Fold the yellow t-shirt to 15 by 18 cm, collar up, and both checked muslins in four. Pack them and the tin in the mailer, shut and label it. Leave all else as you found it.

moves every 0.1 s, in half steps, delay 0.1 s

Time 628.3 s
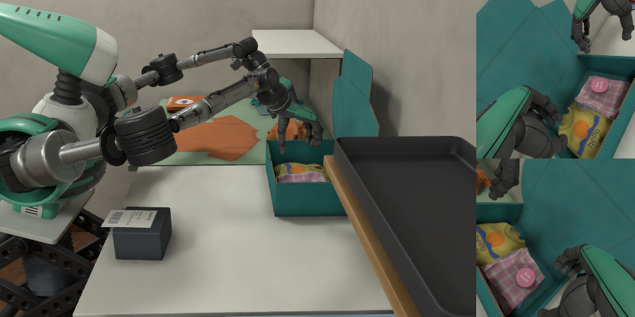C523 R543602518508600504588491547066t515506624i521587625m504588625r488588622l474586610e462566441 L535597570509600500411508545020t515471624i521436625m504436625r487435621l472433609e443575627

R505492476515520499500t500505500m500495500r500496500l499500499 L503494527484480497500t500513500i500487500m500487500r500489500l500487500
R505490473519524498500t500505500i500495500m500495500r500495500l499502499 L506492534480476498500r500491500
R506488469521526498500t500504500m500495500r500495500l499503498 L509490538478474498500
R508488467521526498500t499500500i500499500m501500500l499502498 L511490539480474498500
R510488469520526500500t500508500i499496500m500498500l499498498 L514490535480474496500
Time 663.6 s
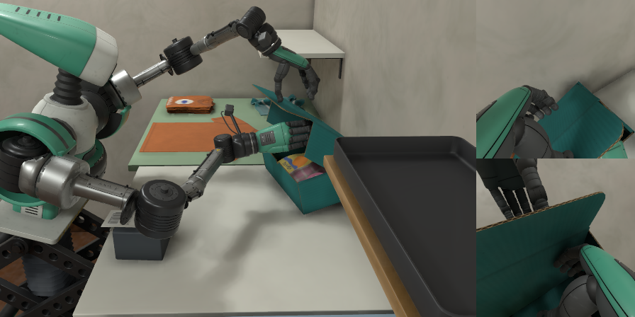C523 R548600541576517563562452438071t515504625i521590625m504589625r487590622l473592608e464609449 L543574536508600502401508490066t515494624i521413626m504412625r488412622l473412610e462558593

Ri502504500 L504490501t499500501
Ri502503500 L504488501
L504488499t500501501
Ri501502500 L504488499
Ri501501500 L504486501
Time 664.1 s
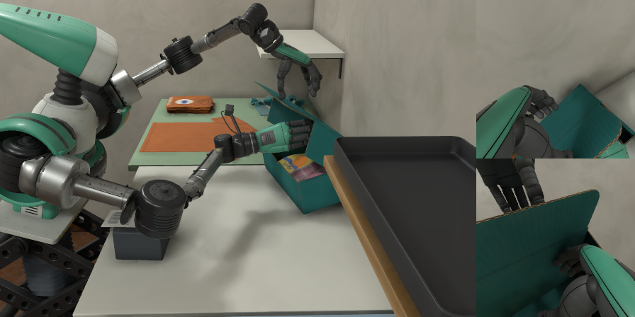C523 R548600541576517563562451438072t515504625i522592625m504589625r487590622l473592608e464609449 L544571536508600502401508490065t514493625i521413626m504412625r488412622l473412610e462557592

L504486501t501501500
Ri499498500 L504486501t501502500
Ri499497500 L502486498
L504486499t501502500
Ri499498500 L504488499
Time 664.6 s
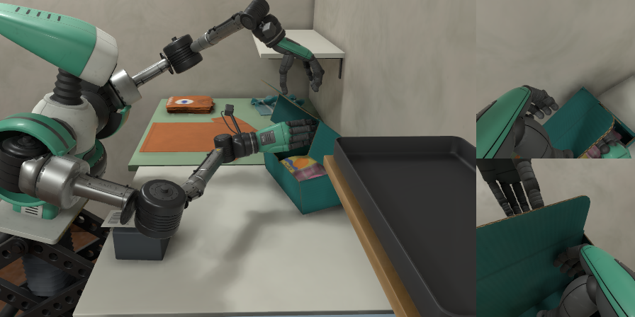C523 R548600541576517563562451439071t515504625i522591625m504589625r487590622l473592608e464609449 L545568536508600502401508490065t514493625i521413626m504412625r488412622l473412610e462556590

L504488501
L502486500
L504486501
L504486501t500499500
R493498497 L504488501
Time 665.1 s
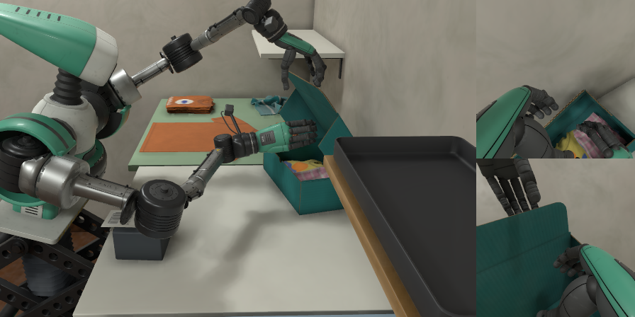C523 R548600541576517563562451439070t515504625i521590625m504589625r487590622l473592608e464609449 L546565536508600502401508490067t515494625i521412626m504412625r488412622l473412610e462555587

R483498493 L504488503
R470500488 L503486505
R458500484 L505482507
R452500483e492502468 L506480509
R448498484 L508480510
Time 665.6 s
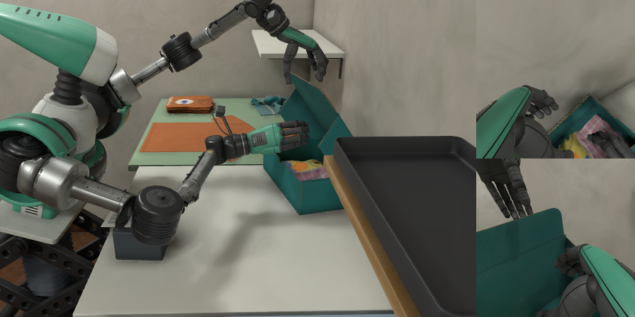C523 R541600539576517563562451439070t515504625i521589625m504589625r487590622l473592608e463611445 L548561538508600502401508491066t515494625i521412626m504412625r488412622l473412610e462554585

R449498490497500504500 L508484510
R452502497494502509500 L508488510
R455502502493502513500e501496496 L508488510
R456506504493502515500e502494500 L511488508
R460506505493504515500 L511490508
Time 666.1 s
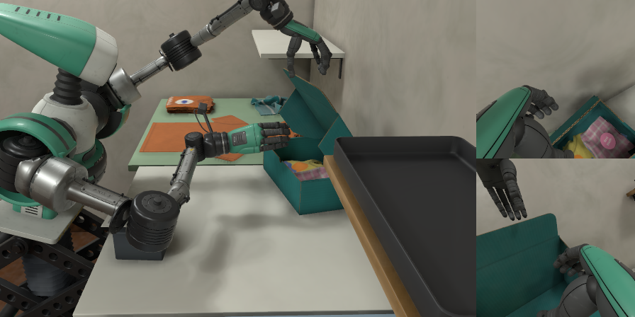C523 R528601537575524561565454439070t515504625i521589625m504589625r487590622l473592608e462611440 L550558540508600502401508490066t515494625i521412626m504412625r488412622l473412610e462552583

R464506507493504513500 L509494506
R472506509494502511500 L507496505
R480506508496502509500 L506498503
R487502506 L504498503
R493500503498500502500
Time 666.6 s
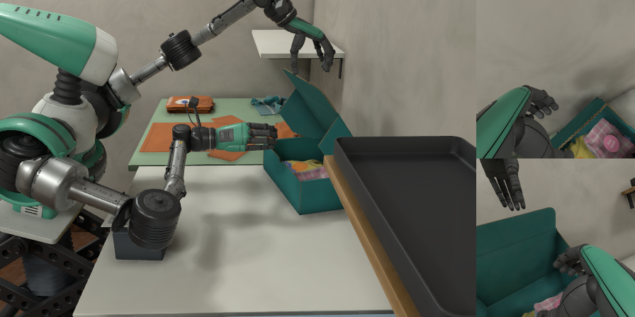C523 R521603538574534558567457440070t515504625i521589625m504589625r487590622l473592608e462611443 L552557542508600502401508490066t515494625i521412626m504412625r488412622l473412610e462552580

hold
R500500500
hold
R502500502498498502500t500504500i500493500m500494500r500495500l500495501
R502498509491496502500t500510500i500488500m500489500r500489500l500489501
R503498517481492502500t500510500i500487500m500488500r500488500l500488500e508476502
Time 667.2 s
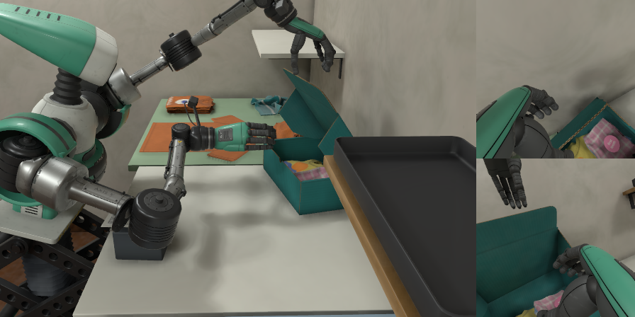C523 R520603539573537558569457441066t515506625i521586625m504586625r487587622l473588609e462611443 L552557542508600502401508490066t515494625i521412626m504412625r488412622l473412610e462552580

R503498525475486505500t500510500i500489500m500488500r500488500l500490500e511468504
R505500527470484506500t500510500i500495500m500495500r500495500l500497500e511468504
R507502528468484506500t500499500i501500500m500499500r500496500l500496500e509470508
R507504528469484504500t500504499i500497500m500498499r500498500l500498500e508470510 L500498500
R507504528469484504500t500502500i500498500m500498500l500499500e508470512
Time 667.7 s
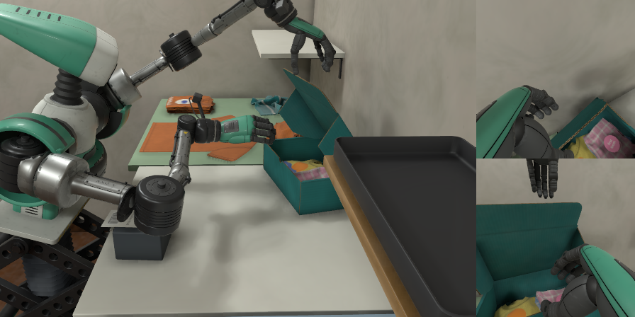C523 R522604546564554555577448462043t515517625i521575625m504575625r487574622l473576609e465604444 L552556542508600502401508490066t515494625i521412626m504412625r488412622l473412610e462552580

R509508526468484506500t500505499i500499500m500499500l500499500e508470514
R511508527468484506500t501512498i500495499m500497499e507468516
R509510526468486506500t500502500i500499500m500499500e506470520
R509512526470486506500t500506499i500496500m500498500e506472522
R511510527470484506500t499495501i500503501m500501501e506470523
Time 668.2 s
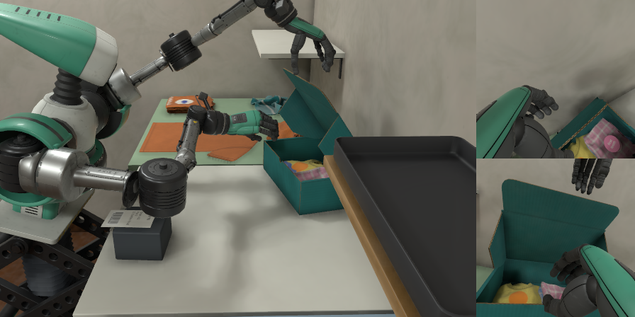C523 R524607552554570546582445486029t516526623i521570625m504571625r488573622l473575609e466596448 L552557542508600502401508490066t515494625i521412626m504412625r488412622l473412610e462552580

R511512527469484504500e504472523
R513512527469484504500t500496501e503472529
R515516527468484506500i500501500
R515520529470484506500
R517524530470486506500
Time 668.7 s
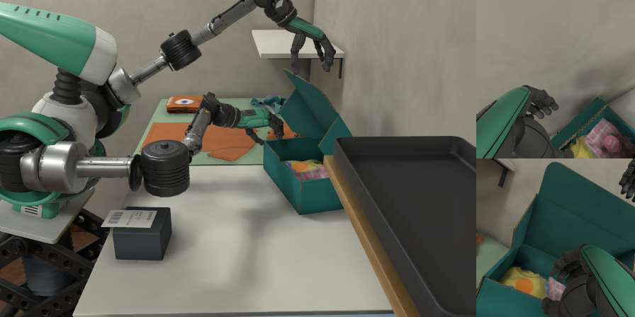C523 R527612559544585530586451516036t515522624i521572626m504572625r488573622l473575609e467589456 L552556542508600502401508490066t515494625i521412626m504412625r488412622l473412610e462552580

R517526528469486504500
R518528524469484504500
R515532517475486503500
R511538508483490503500e499498524
R506540503489496502500
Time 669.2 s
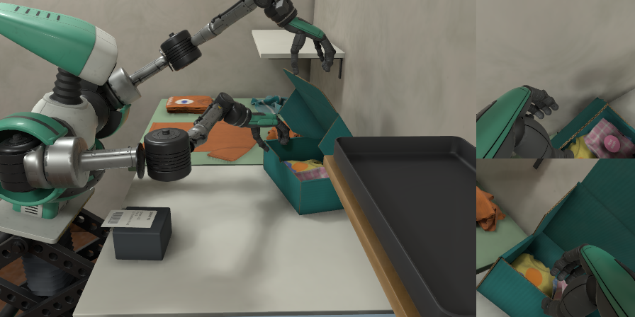C523 R531619564537592513584460536036t515522624i521572626m504572625r488573622l473575609e467586467 L552557542508600502401508490066t515494625i521412626m504412625r488412622l473412610e462552580

R504536501496498501500
R504532501
R502526500
R500514500
hold
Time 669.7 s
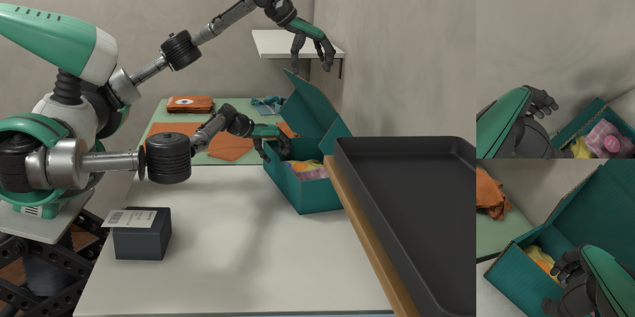C523 R532629565536593510584463540036t515522624i521572626m504572625r488573622l473575609e467589469 L552556542508600502401508490066t515494625i521412626m504412625r488412622l473412610e462552580

hold
R498500500
hold
R500500500500502500500t500506500i500494500m500495500r500494500l500496500
R500500498502508500500
R500500500504510501500i500494500m500494500r500494500l500495500
R500498500506512501500t500505500i500494500m500494500r500494500l500495500
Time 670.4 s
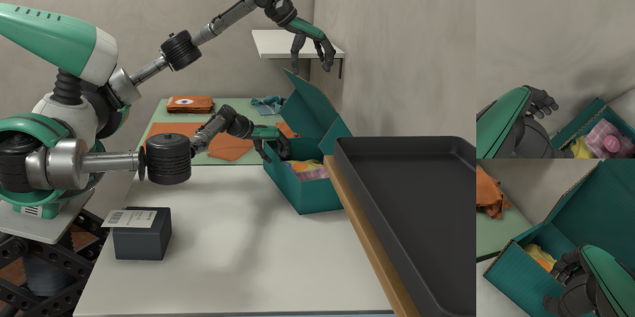C523 R532629564536593509585463538028t515525625i521568626m504569626r487569622l472572609e467590469 L552557542508600502401508490066t515494625i521412626m504412625r488412622l473412610e462552580

R500498500504512501500t500504500i500494500m500495500r500494500l500495500
R498498500504512501500t500504500i500494500m500494500r500494500l500495500
R498498500504510501500t500504500i500494500m500494500r500494500l500495500
R500498500504510501500t500505500i500494500m500494500r500494500l500495500
R500500500504508501500t500505500i500494500m500494500r500494500l500495500
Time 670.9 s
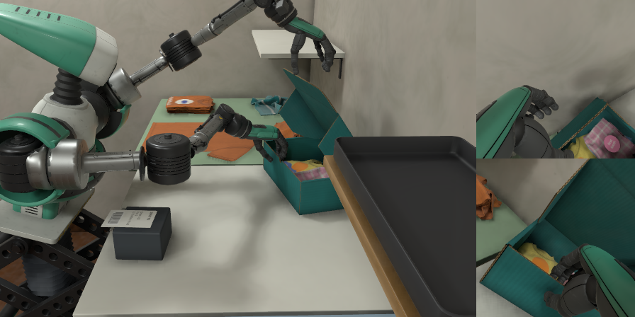C523 R532629564536593510589463527012t515532625i521559626m504559626r487559622l472564609e466591471 L552557542508600502401508490066t515494625i521412626m504412625r488412622l473412610e462552580

Rt500505500i500494500m500494500r500494500l500494500
R500498500500502500500t500500499i500494500m500494500r500494500l500494500
R500498500t500504499i500498499m500500499r500495499l500492500
Rt501509497i500496498m500500499r500497499
Rt501517495i499495497m500499498r500497499l501498499
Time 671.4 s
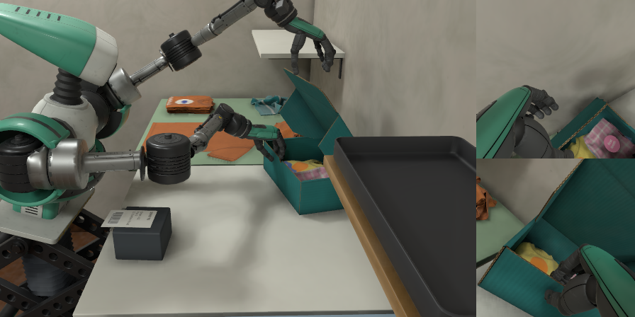C523 R533629564536593510590463524003t515534624i521552626m504552626r487552622l472556610e466591472 L552557542508600502401508490066t515494625i521412626m504412625r488412622l473412610e462552580

Rt502518494i499494497r501497499l502496499
Rt502518494i499493497m500496499
Ri500492497r501496498l501497499
Rl501496499
Rt501517494
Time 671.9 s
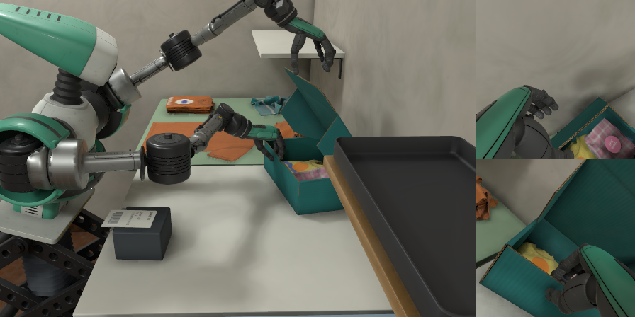C523 R532629564536593509590463524000t515537624i521551625m504551625r488551622l472555610e466591472 L552557542508600502401508490066t515494625i521412626m504412625r488412622l473412610e462552580

R502498502l500497499
R503498505500504500500
R506500509500506500500
R508498512500510498500
R510498510500512498500
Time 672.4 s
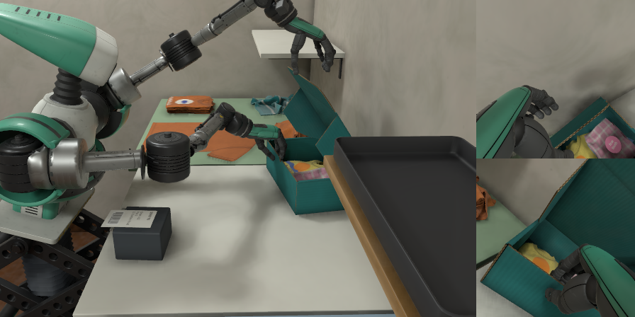C523 R534629566536593508590463522000t515537624i522551625m504551625r487551622l471554610e466591474 L552557542508600502401508490066t515494625i521412626m504412625r488412622l473412610e462552580

R513498509500512498500
R515498505502512500500
R516498501502512500500
R518498499500512498500
R518498499500510498500
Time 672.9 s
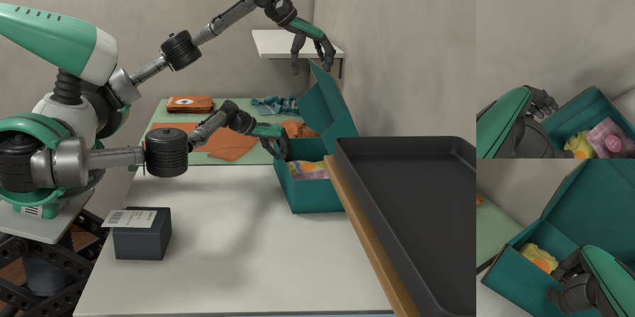C523 R537629567536593505592463513000t515537624i522551625m504551625r487551622l471554609e464591481 L552557542508600502401509490066t515494625i521412626m504412625r488412622l473412610e462552580

R518498499500510498500 Li500501500
R518498499500510498500
R516498499500508498500 Lm500501500
R515498499500508500500
R513498498500506500500
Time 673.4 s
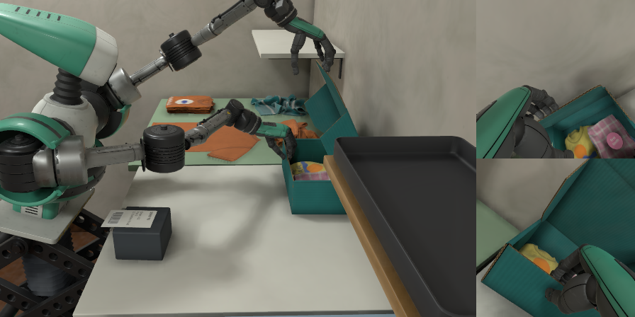C523 R542629567537593503593463506000t516537624i522551625m504551625r488550622l471553609e462591488 L552556542508600502401509490066t515494625i521413626m504412625r488412622l473412610e462552580

R508498500500504498500
R506498499500504498500m501497498r500498499
hold
hold
hold
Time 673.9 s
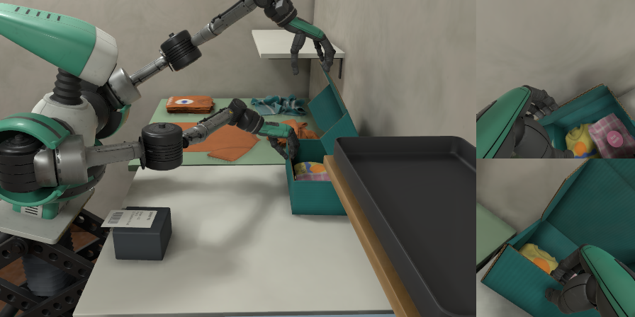C523 R544629567537593501593463502000t516537624i522551625m504551624r487550621l471553609e460591491 L552557542508600502401508490066t515494625i521413626m504413625r488412622l473412610e462552580

R500498498 L500488500501504496500
R501498496500498498500 L500478500500508492500
R503498494500496500500 L502468500500510488500
R503498493500496500500 L504464499501514486500
R503498493500496500500e507492487 L506470499501516484500e492494519
R503498494500496498500 L510480500499514484500e491498527
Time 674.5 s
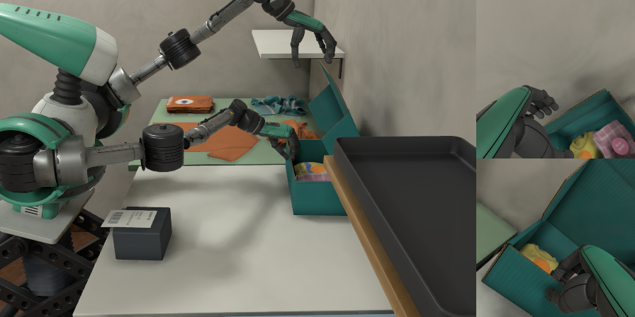C523 R544629566537593502593463505000t516537624i522551625m505551624r487550621l471553609e461591489 L553551542516599502401516498066t515494625i521413626m504413625r488412622l473412610e462551582

R501498494 L516492501501512482500
R501498494500498500500 L522498500502512480500
R503498494500498500500 L532502502504512480500
R503498494500498500500 L536500503503510482500
R503498496500498498500 L540502502503510482500
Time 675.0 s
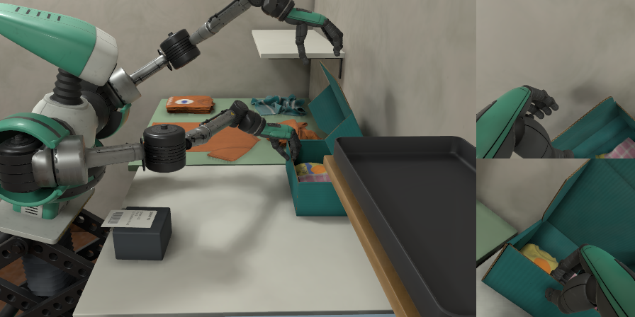C523 R545629564537593503593463507000t516537624i522551625m505551624r487550621l471553609e462590486 L559548542532595501406532510066t515494625i521413626m504413625r488412622l473412610e461552588

R501498496500496498500 L542502502503508484500
L540502504503508486500
R500498498i499491496l501499500 L534502502502506488500
R500498498500500500500 L526500501502504490500
L518500501501502494500
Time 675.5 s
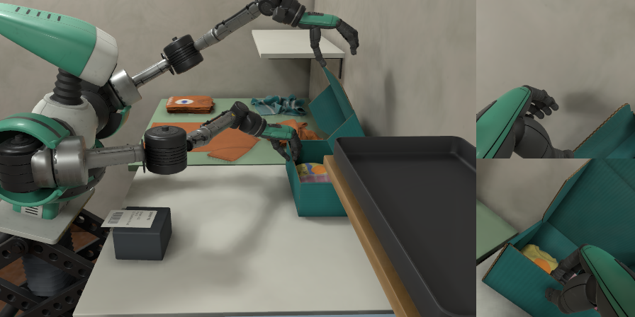C523 R545629564537593504592462509000t516537624i522551625m505551624r487550621l472553609e463591484 L570549543544590501412543518066t515494625i521413626m504413625r488412622l473412610e463556586

L510500500501502496500
hold
hold
L498498500
Rt500513495i499493497m500498499r500499500
Rt500505499i499498499m500499500l500499500
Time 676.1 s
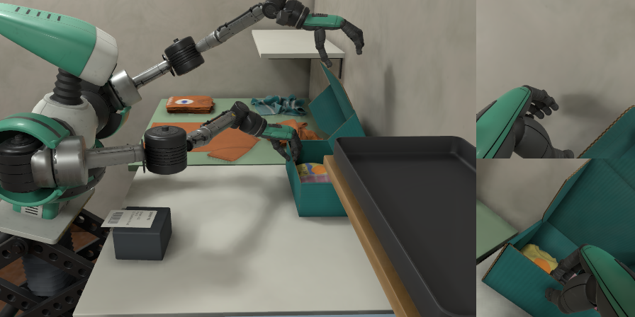C523 R545629563537593504592463510000t516537624i522551625m505551624r487550621l472553610e463591484 L573549543547588501413546519066t515494625i521413626m504413625r488412622l473412610e464557585

R498498500t500499500i500501500m500501500r500501500l500501500
Rt500499500i500501500r500502500l500502500
Rt500498500i500502500m500502500r500502500l500503500
Rt500498500i500502500m500503500r500503500l500503500
Rt500495500i500508500m500508500r500507500l500506500
Ri500508500m500508500r500508499l500508500
Rt500498500m500507501r500509500l500508500
hold
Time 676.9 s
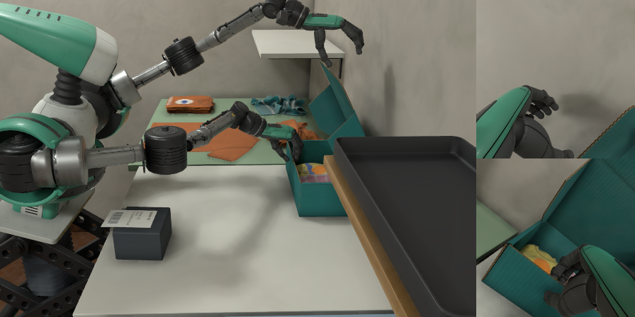C523 R545629563537593504592462509013t516531625i522559625m505558624r487557621l472560610e463591483 L573549543547588501413546519066t515494625i521413626m504413625r488412622l473412610e464557585

Rt499501500
Ri499501500
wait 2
R498488500t500495500i500505500m499506500r500505500l500505500
R496476499t500489500i500511500m499511500r500510500l501509500
R494462499t500484500i500515500m500515500r501511500l499515500
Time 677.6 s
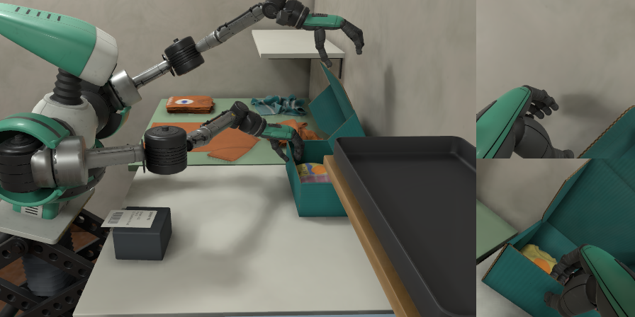C523 R545629563537593504592463509016t515531625i521563625m505562625r487563622l472565610e463590483 L573549543547588501413546519066t515494625i521413626m504413625r488412622l473412610e464557585

R492456498t500482500i500517500m500516500r501513500l500517500
R493456495505500495500t500482500i500518500m500518500r501515501l500515499
R496458491510500490500t500482500i500518500m500519500r500517501l501513498 L500498500
R499462484515502485500t500482500i500516501m500519500r500520500l501513496 L502498498
R502466480518502483500t500484499i500515500m500516500r499519499l500512495 L504500499
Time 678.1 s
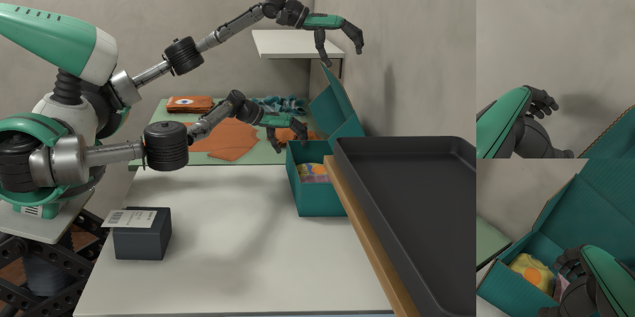C523 R544618562541591507591459508068t515505625i521589625m504588626r488586623l472589609e465587479 L573549543547588501413546519066t515494625i521413626m504413625r488412622l473412610e464557585

R503472474520504481500l500509496e511496453 L506500499
R504474470520504479500l499507497 L508500502
R504474468520502479500r500502500 L508498500
R504476468520502479500 L508498500
R506478471520502479500 L506500499
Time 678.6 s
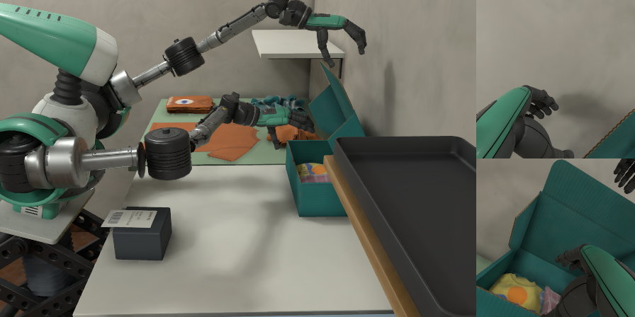C523 R545610556556580521582443497096t515490624i521602625m504604626r487604622l473602604e467586466 L574549543547588501413546519066t515494625i521413626m504413625r488412622l473412610e465557583

R507480473520502479500 L506500501
R509478473520504479500 L508500502
R511480474520504479500 L508498500
R514480472520502479500e499510475 L508500500
R517480473520502479500 L508500500
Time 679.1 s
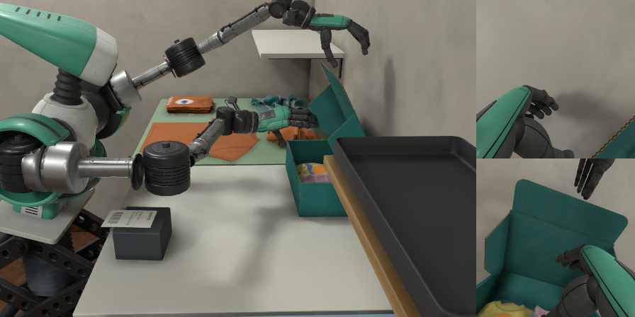C523 R547604550569565531571431485096t515490624i521602625m504604626r487605622l473602604e468591457 L576549543547588501413546519066t515494625i521413626m504413625r488412622l473412610e465557580

R519480473520504479500 L506500499
R521484477520504479500 L506502501
R526486483520504479500 L506500503
R529490487520502479500 L504502501
R534490494518502481500 L502506498500500502500
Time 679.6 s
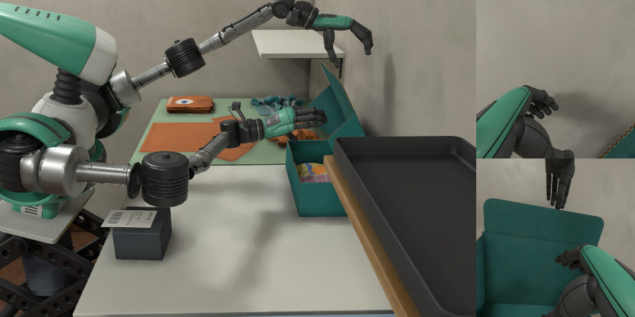C523 R553598543581543540556423468096t515490624i521602625m504604626r487605622l473602604e467595454 L579549543547588501413546519066t515494625i521413626m504413625r488412622l473412610e466557577

R537492499513502486500e501508527 L500512500499500504500
R538494503510502490500e500502531 L498518500499500504500
R538496501508502491500e500502531 L498520502
R530498502 L498516500500500502500
R520498502503500496500 L498512500
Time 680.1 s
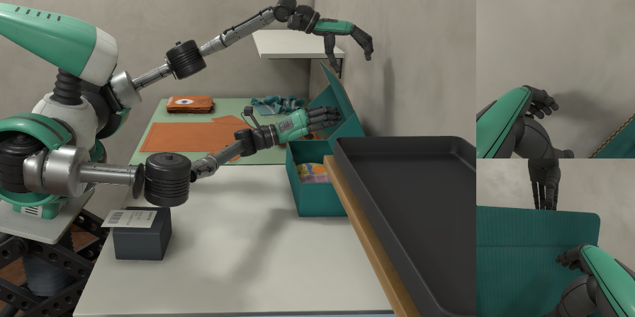C523 R562596543586528542546421459096t515490624i521602625m504604626r487605622l473602604e467597460 L579553543545589501412544519066t515494625i521413626m504413625r488412622l473412610e466558578

R510496500 L498504500500500502500
hold
hold
hold
L496502499
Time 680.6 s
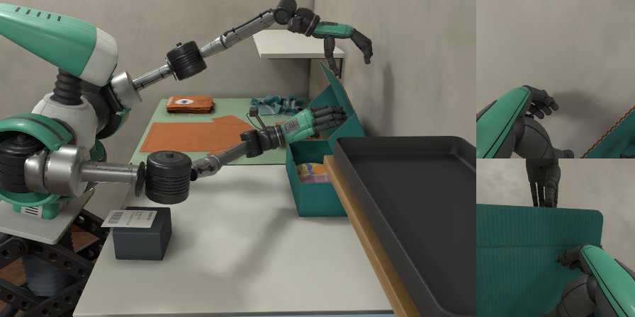C523 R566596543587526543544421458096t515490624i521602625m504604626r487605622l473602604e467598463 L579555543544590500412543519066t515494625i521413626m504413625r488412622l473412610e466559578

L492504498502500502500
L488508500501500504500
L484510499501500506500
L482512501498500508500t500501500
L482512501498500508500t500501499
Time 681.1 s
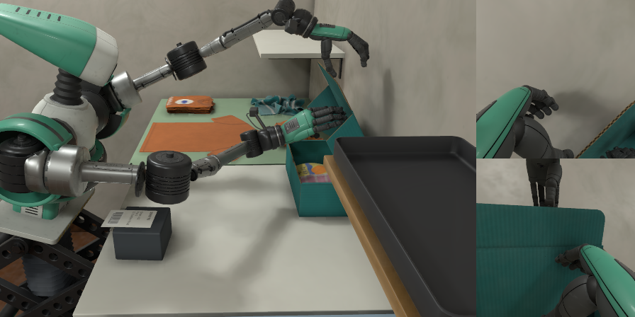C523 R566596543587526543544421458096t515490624i521602625m504604626r487605622l473602604e467598463 L576556543541591501411540519065t515493625i521413626m504413625r488412622l473412610e466559581

L484512501500500508500t500502499
L484512501501500506500
Ri500503499 L484512499500500508500e494496511
L486514499500500508500t500505500
Ri500505499 L486514499500500508500t501506500
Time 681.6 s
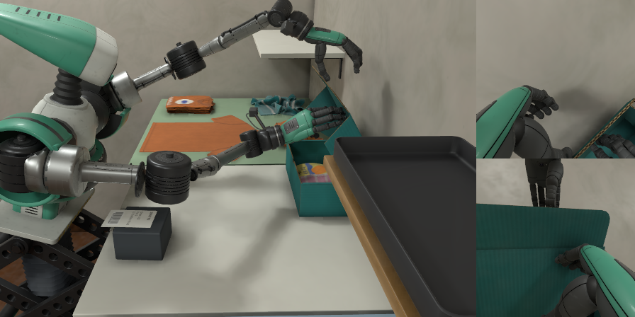C523 R566596543587526543544421458096t515490624i521601626m504604626r487605622l473602604e467598463 L572560543535594501408534519062t515490624i521413626m504413625r488412622l473412610e465559584

Ri501506498 L486518499498500508500t501508500
R502498498 L488518500498500510500t501510500
Ri501507498 L490518500500500510500
Ri501508498 L490520498500500508500t502512500
Ri501509497 L492520498501500506500t502514500
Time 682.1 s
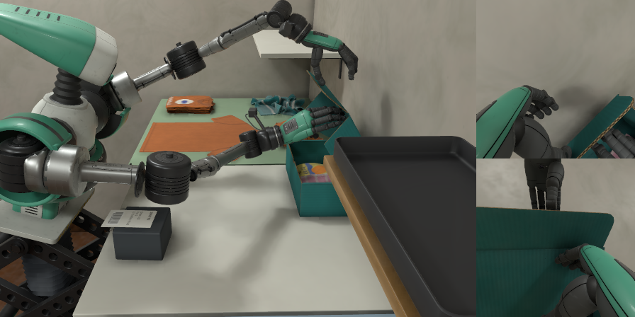C523 R565596543587525543544421458096t515490624i521600626m504604626r487605622l472602604e467598463 L569564543528596501406527519060t514488624i521413626m504413625r488412622l473412610e465560585

L494516499499500506500t502515500
Ri501510497 L496512499t502515499
Ri502510496 L498508500500500502500t502515499
Ri502511496 L498506500t502514499
Ri502511496
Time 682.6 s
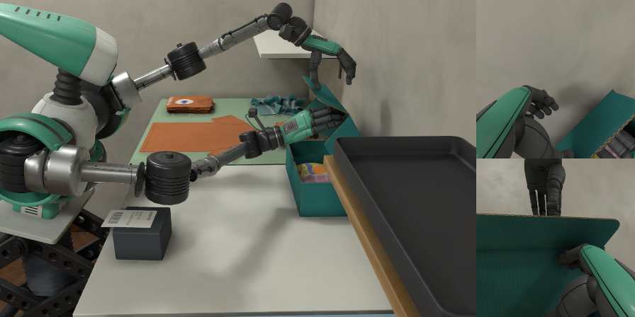C523 R565597543587525543544421458096t515490624i521601626m504604626r487605622l472602604e467598463 L567566543525597500405524519065t515493624i521413626m504413625r488412622l473412610e466561586

Ri502512495
Lt501511498
Ri501512495 Lt501509498
Ri501512495
Ri501513495 Lt500507499
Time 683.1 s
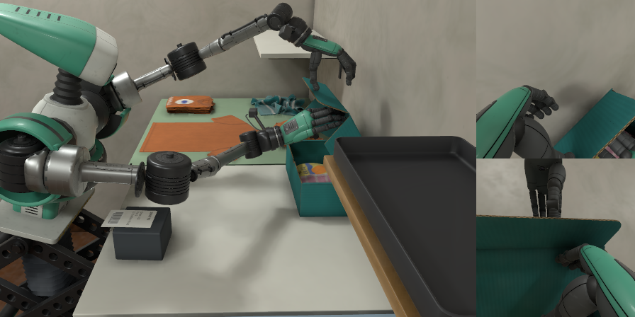C523 R566597543587526543544421458096t515490624i521602625m504604626r487605622l472602604e467598463 L567567543524597500405524519069t516497624i521413626m504413625r488412622l473412610e466561586

R504496499 L498504500500500500500
R509500498 L498508500500500502500t500506499
R511506498i502513495 L496514499501500504500
R513508496i501511495 L496520499501500504500t500506499
R515510497 L498522498499500504500t500505500
R515510495i499507497 L502524498499500504500t501504500
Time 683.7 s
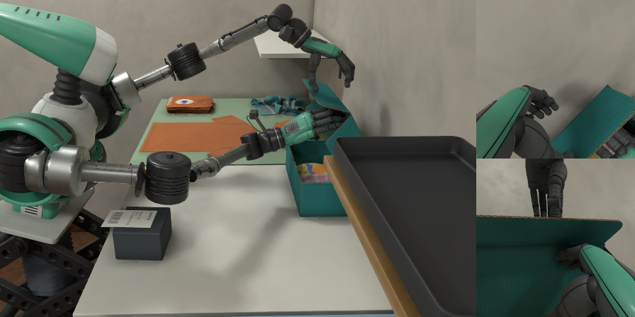C523 R566598544587525543544421458096t515490624i523608623m504604626r487605622l472602604e467599464 L567568543522598501404521519067t515495624i521413626m504413625r488412622l473412610e466561586

R515514495i498505498 L502524498501500506500t501503500
R515514497i497503498 L504524499501500506500t501503499
R515512497i496500500 L504522499499500504500t501503499
R515512499i497499501 L506522499499500504500t502502500
R513512498i497498501e496512509 L506522499t502501500
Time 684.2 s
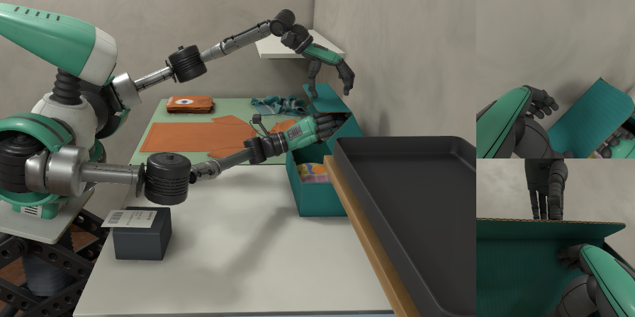C523 R569601543587525543543420458096t515490624i522611622m504604626r487605622l472602604e466600466 L566573543517598500403517519067t515495623i521413626m504413625r488412622l473412610e467563585

R513512498i498497501e496516509 L508522500500500502500t502500500
R513512498i499497501 L508522500500500502500t502499500
R510512500i499497501 L510520500
R508508500i500498501 L508516500500500502500t502497501
R506506501i500498501 L508512500
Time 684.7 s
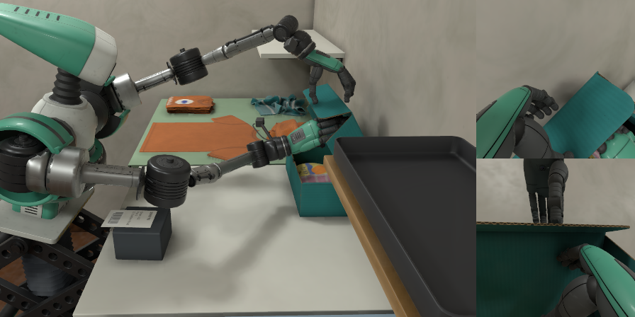C523 R571604543587525543544421458096t515490624i520606624m504604626r487605622l472602604e465603468 L567578543514599500403514519068t515496623i521413626m504413625r488412622l473412610e467564584

Ri501498500 Lt501495500
Lt501495500
Ri501500500 Lt501494500
hold
Lt500494501
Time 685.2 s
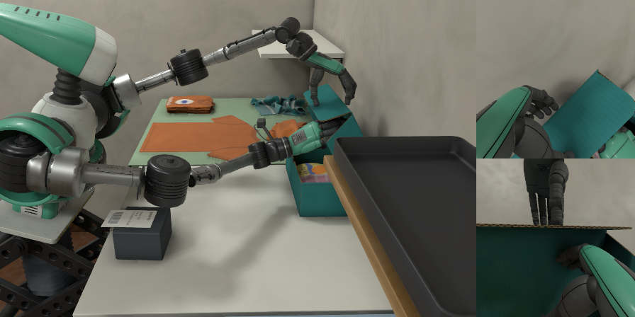C523 R571605543587526543544421458096t515490624i520604624m504604626r487605622l472602604e465603469 L568579543513599500403513519067t516495624i521413626m504413625r488412622l473412610e468565583

R493502497
R483504495
R471506492 Lt500494500
R461506490 Lt500493500
R458508486
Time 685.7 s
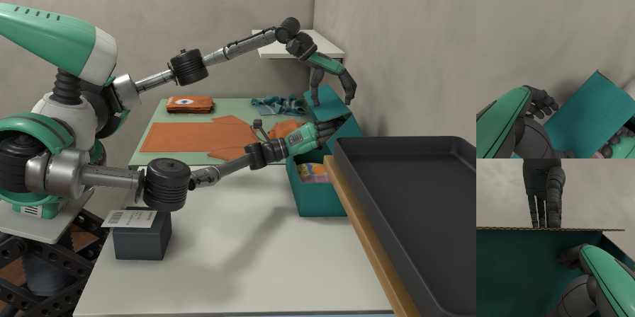C523 R569605543587526543544421458096t515490624i521604625m504604626r487605622l472602604e465604465 L568579543513599500403513519067t516495624i521413626m504413625r488412622l472412610e468565583

R456508485 Lt499493500
R458506484e500504459
R458504484
R459504482498500502500
R459502482495498503500 L502504500
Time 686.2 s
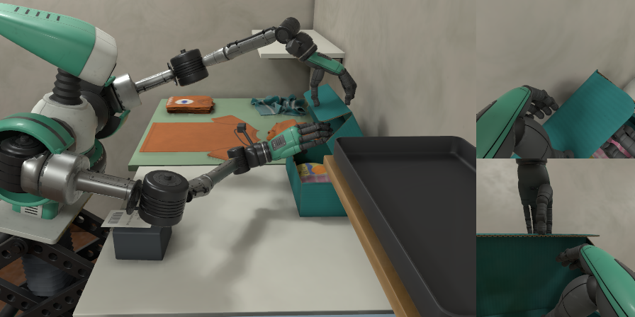C523 R556607538587526543544421458096t515490624i521604625m504604626r487605622l472602604e465606454 L568579543513599500403513519066t515494624i521413626m504413625r488412622l472412610e468565583

R461500478495498505500 L500504500501500496500
R461500478493498505500e494492456 L498506500
R462500476493498505500e494490456 L498508500t500495501
R462500474493498505500e492492456 L498508502499500496500
R464500473493498505500e490494457 L496510501
